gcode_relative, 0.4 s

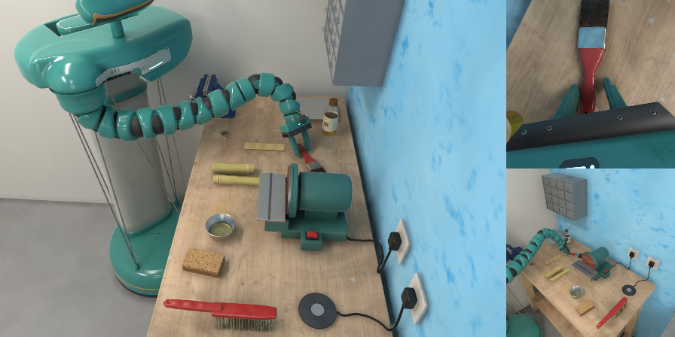R 567 421 899, 51 -4 -86, -9 -100 -1, 46. Camera 1307 -485 1845, -56 49 -67, 66 75 0

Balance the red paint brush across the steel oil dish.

G91 G1 X-8.5 Y-12.6 Z0.1 A0.6 B4.9 C-2.6 S45.9
